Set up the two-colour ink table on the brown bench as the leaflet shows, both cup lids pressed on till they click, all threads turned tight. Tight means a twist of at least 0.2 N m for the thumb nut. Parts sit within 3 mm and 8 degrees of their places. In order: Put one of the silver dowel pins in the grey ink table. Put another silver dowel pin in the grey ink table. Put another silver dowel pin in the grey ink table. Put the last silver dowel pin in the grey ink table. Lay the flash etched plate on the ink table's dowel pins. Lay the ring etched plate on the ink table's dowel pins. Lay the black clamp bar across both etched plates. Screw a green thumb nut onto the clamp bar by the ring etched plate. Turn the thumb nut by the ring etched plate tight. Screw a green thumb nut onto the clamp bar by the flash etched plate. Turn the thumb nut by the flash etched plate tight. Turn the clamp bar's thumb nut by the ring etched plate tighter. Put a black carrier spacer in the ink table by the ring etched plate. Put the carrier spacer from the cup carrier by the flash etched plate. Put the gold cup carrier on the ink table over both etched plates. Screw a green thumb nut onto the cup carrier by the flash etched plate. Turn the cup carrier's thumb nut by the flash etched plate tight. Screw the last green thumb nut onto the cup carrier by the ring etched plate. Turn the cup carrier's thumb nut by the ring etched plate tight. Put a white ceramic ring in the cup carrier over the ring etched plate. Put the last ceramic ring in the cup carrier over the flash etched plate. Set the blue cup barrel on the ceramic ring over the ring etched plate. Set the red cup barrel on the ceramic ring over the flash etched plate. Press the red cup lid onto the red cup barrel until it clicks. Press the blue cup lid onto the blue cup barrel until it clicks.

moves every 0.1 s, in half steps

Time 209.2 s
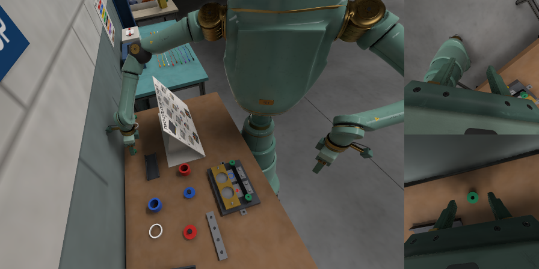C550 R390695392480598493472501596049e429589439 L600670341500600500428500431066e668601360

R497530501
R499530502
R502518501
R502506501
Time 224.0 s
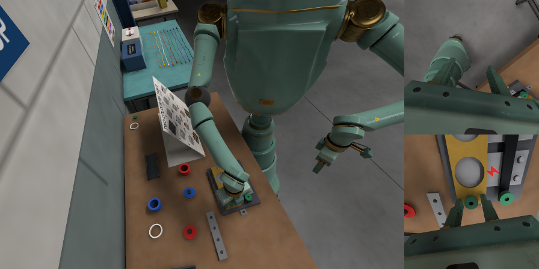C550 R513691315500600499590501543036e488606377 L600670341500600500428500431066e668601360

hold
R500500500500500500464
hold
hold
hold
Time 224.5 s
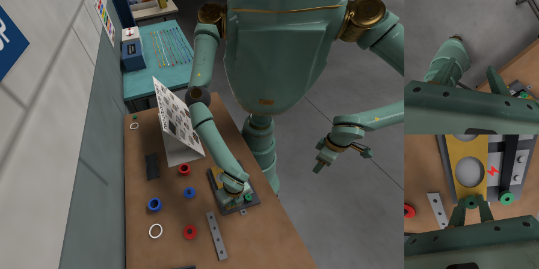C550 R513691315500600499590501543025e488606377 L600670341500600500428500431066e668601360

R501498503500526500500
R501498503500572500500
R501498503500600500500
R501500503500610500500
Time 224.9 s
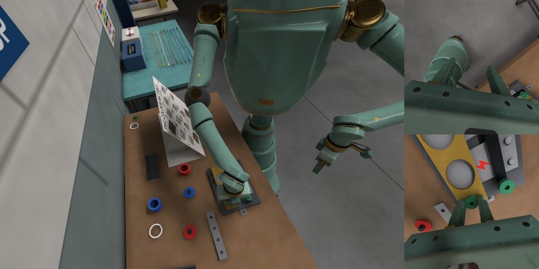C550 R513691315500600499600500499025e488606377 L600670341500600500428500431066e668601360

R502500501500612500500e501492498
R502500501500612500500
R502500501500612500500
R502500501498612499500
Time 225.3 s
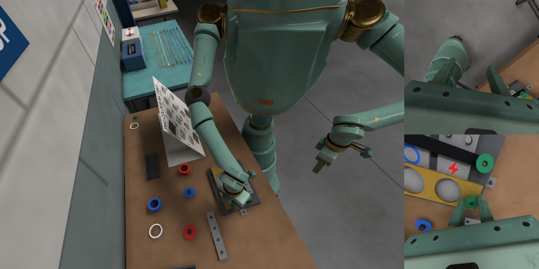C550 R513691315500600499565499424025e488605376 L600670341500600500428500431066e668601360

R503500502498610499500
R503500502500612500500e502494497
R503500502500610500500
R504500500498610499500
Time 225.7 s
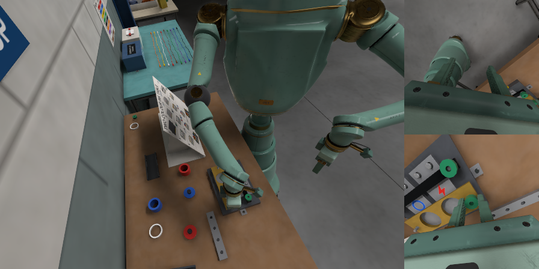C550 R513691315499600499496499400025e488604376 L600670341500600500428500431066e668601360

R503500499498610499500
R503500499498610499500
R503500499498612499500e502492497
R503500499498612499500
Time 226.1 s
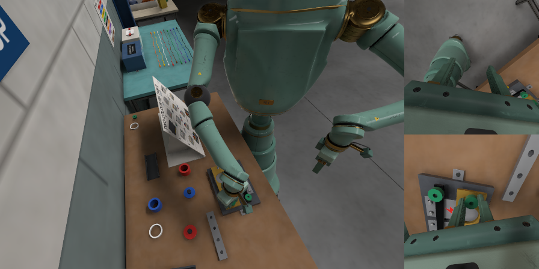C550 R513691315500600499417499444025e488604376 L600669341500600500428500431066e668601360

R503500499498612499500
R503500499498612499500
R501500498500610500500e502494497
R501500498500612500500
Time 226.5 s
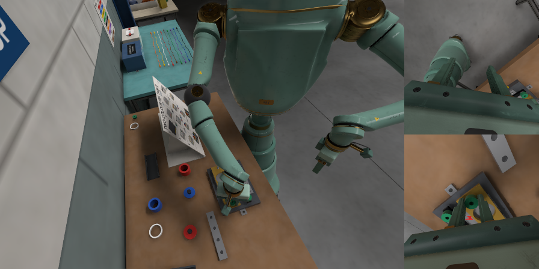C550 R513691315500600499403500526025e488603375 L600670341500600500428500431066e668601360

R501500498498610499500
R501500498498610499500
R501500498498610499500e502490497
R500500500498612499500
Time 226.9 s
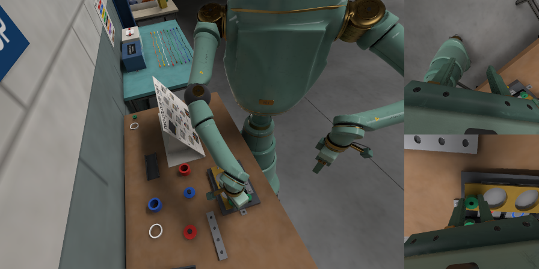C550 R513691315500600499455501589025e488602374 L600670341500600500428500431066e669601360

R500500500500610500500
R500500500500612500500
R500500500498586499500
R500500500500542500500
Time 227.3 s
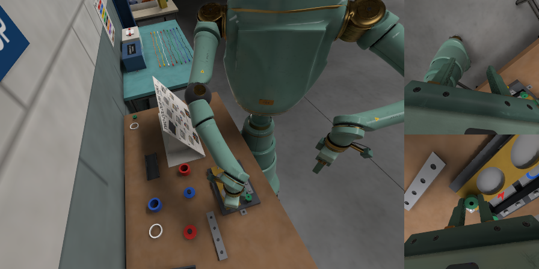C550 R513691315500600499530501595025e489601374 L600670341500600500428500431066e668601360

hold
hold
R499500502500500500512
hold
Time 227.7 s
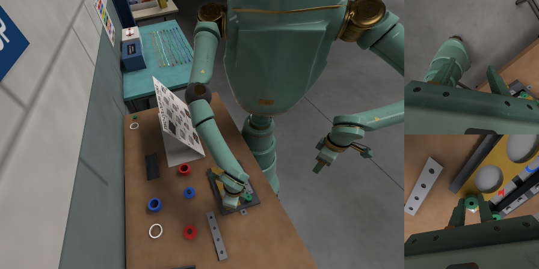C550 R513691315500600499535501594036e489601374 L600670341500600500428500431066e668601360

hold
R500498500
R500498500500492500500
R500498500499452502500
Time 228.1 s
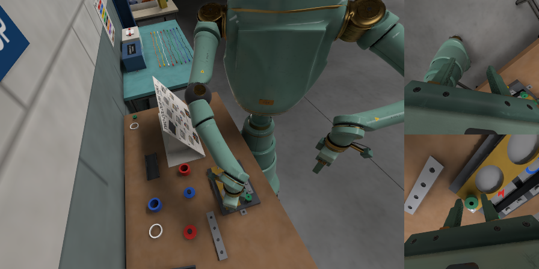C550 R513691315500600499528501596037e489601374 L600670341500600500428500431066e668601360

R500500500499410502500e497500501
R499500502500392500500
R500498500500388500500
R500498500500390500500
